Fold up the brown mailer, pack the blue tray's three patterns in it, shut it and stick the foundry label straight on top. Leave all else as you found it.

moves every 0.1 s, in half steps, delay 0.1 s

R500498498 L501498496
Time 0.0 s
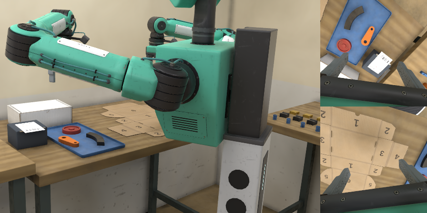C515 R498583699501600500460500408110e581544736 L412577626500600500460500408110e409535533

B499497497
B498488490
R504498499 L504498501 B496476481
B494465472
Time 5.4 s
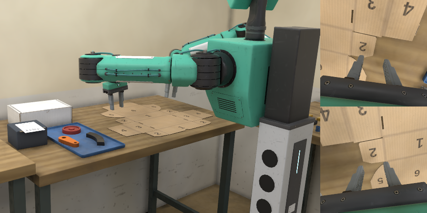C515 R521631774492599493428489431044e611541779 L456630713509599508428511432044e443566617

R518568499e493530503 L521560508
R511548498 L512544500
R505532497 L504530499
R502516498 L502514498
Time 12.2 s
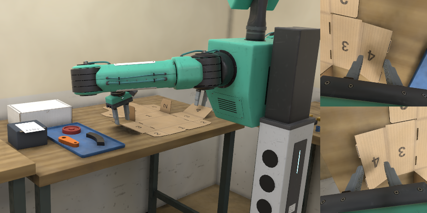C515 R557631765483597485428477434046e654547781 L465630682517597516429524433046e443566581

R459478456500498500500e448478505 L546478540500502500500
R446490446505498493500 L556490552493502507500
R437508439508500487500 L563508559490502510500
R439524439510500488500 L561524557490500510500e498498605
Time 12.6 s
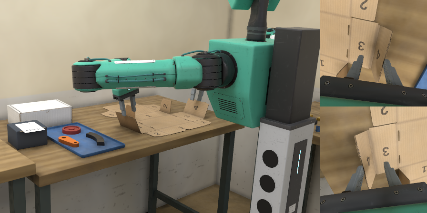C515 R548624757486598488428482433045e638540782 L474623690513598512428518433045e441564597

R462530459505500493500 L540530537493500505500e502506569
R494526489 L509526510e502514514
R538520529496500501500 L467520470e498510451
R567518558495500503500 L435518440505500497500e499506409
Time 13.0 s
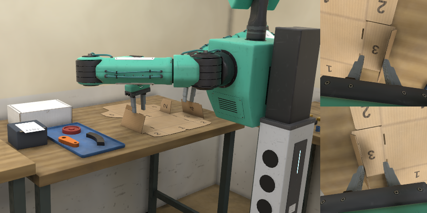C515 R542624752491599493427489432042e632538781 L480623695509599508427512432042e441563602

R574534565495500505500 L430534433505500495500e504512403
R565540550 L445540440
R565514511498500500500 L486514439500502498500
R569482467503500496500 L528482430497500504500
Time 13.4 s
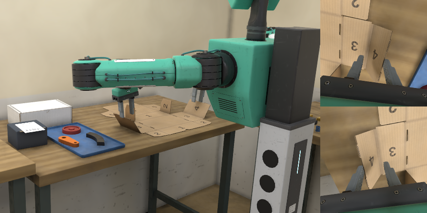C515 R556629763490599491427486432044e650543781 L467628682510599509428514432044e442565584

R555474428 L567474440
R534494406502500498500e498490500 L590492461500500502500
R517512403e471492505 L597510478
R508522408e458500509 L591520487
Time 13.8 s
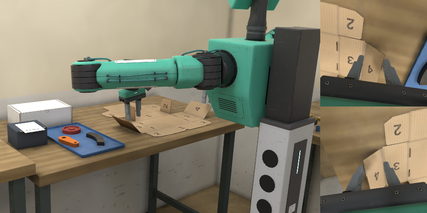C515 R566626748492599493427489432044e653541780 L482625671508599508427511432044e442564582

R495542424e441512512 L577540501
R482558442e429524514 L558558514
R479560466e437530510 L535560518
R485550483e459526505 L518550513e501522529
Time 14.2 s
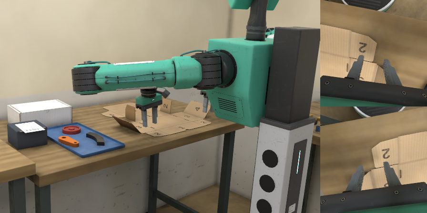C515 R564636733492599493427489432044e639545782 L497635672508599507427511432044e442571591

R493540493 L509540506
R499532496 L504532501
R500518498 L500520500
hold
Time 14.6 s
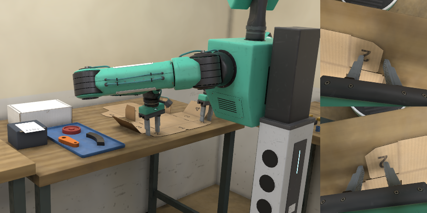C515 R562643732492599493427490432044e635549783 L498642674508599508427511432044e442573594

R500510500
hold
R498510498 L502506500
R492506488 L509504506
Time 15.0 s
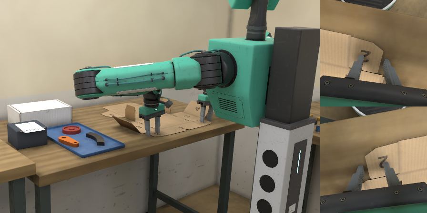C515 R562643732493600494427490432044e635548783 L498642674508599507427511432044e442573594

R487502480497502504500 L516500511
R487500480 L514498511
R494496489 L507496505
R495488491 L506486503
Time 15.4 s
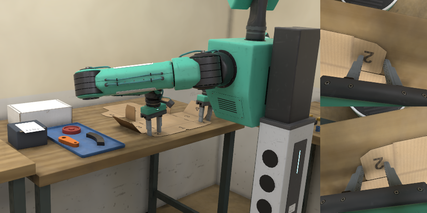C515 R561643730493600494427491433047e632549783 L500642675508600506427510432046e442574597

R495476493495500505500 L508476503505502497500
R493466491493500507500 L511466506507502493500
R490460488492500509500e518480499 L512460510508500491500
R486460485492498511500 L514462513510500491500
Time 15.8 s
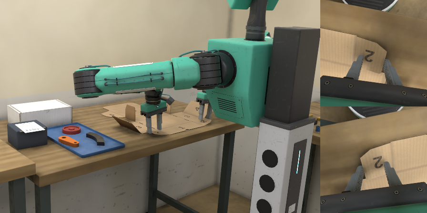C515 R560638729491599492427488433047e635546783 L500637675510599508427513433046e442571595

R488472486492498509500 L514472511510500491500
R504508503495500507500 L499506496
R519542518 L483542481
R516550515498500502500 L485552483
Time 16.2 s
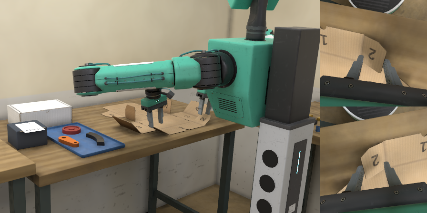C515 R560637729487598488428482433045e640548783 L500636675513598512428518433044e442572590

R506538503500500498500 L497538495500500500500
R495514493 L507514505
R492490488500500502500 L511490508
R488468488492500511500 L514468513510500491500e499486496
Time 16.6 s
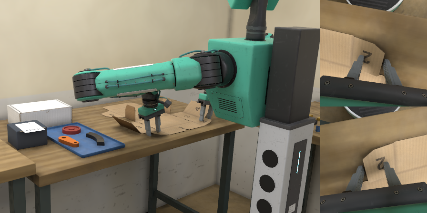C515 R561643730488599488428483433044e638550783 L500642675513598512428518433044e442574591

R486446485482500519500 L518446513519500481500
R476438474475500526500e552494495 L529438521525500474500
R466440464475500528500 L539440533525500472500
R456452458477500527500 L544452542524500476500
